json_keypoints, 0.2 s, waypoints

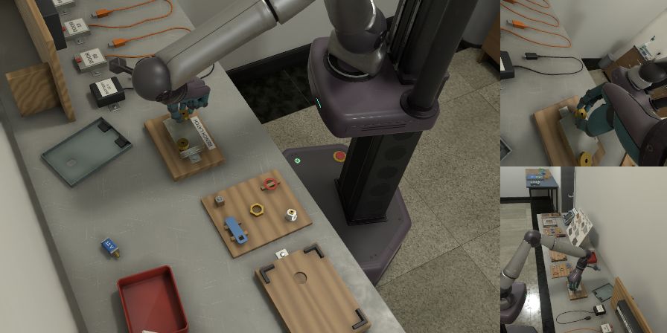R 483 137 62, 0 0 -100, -59 -81 0, 16, tips 15 31 124, 24 61 125, 6 63 124, -10 40 60, -21 39 54. Base. Camera 526 983 1013, -14 -58 -80, -99 16 6
{"arm": {"points": [482.6, 137.3, 182.2, 493.8, 152.0, 62.2, 472.5, 122.5, 62.1], "thumb": [14.7, 30.7, 124.1], "index": [24.2, 60.8, 124.8], "middle": [5.8, 63.3, 124.3], "ring": [-9.9, 40.0, 60.3], "little": [-21.0, 39.3, 54.4]}, "base": [0.0, 0.0, 0.000]}

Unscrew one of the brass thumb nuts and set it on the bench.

{"arm": {"points": [482.5, 137.1, 182.4, 483.5, 148.0, 62.4, 482.1, 126.2, 62.4], "thumb": [15.6, 43.4, 120.9], "index": [22.6, 54.4, 122.8], "middle": [5.8, 58.8, 122.7], "ring": [-9.9, 40.6, 57.7], "little": [-20.7, 39.3, 53.0]}, "base": [0.2, -0.7, 0.000]}
